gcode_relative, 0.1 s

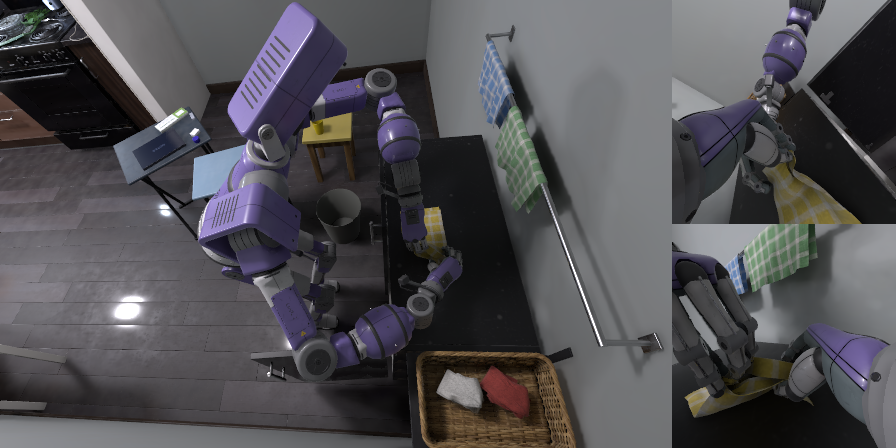R 519 -105 843, 0 81 -59, 88 28 38, 20, tips 15 30 123, 21 64 124, 4 66 125, -12 65 122. L 441 -102 888, 19 -15 -97, 1 99 -15, 0, tips 13 -39 125, 25 -49 125, 4 -50 125, -13 -47 122. Base. Camera 349 -537 1750, -14 52 -84, 99 3 -15

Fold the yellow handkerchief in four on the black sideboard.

T1 G91 G1 X0.8 Y0.6 Z0.8 A-0.6 B-0.8 C0.4 S25.9
T2 G91 G1 X0.0 Y0.0 Z0.0 A0.0 B0.0 C0.0 S0.2
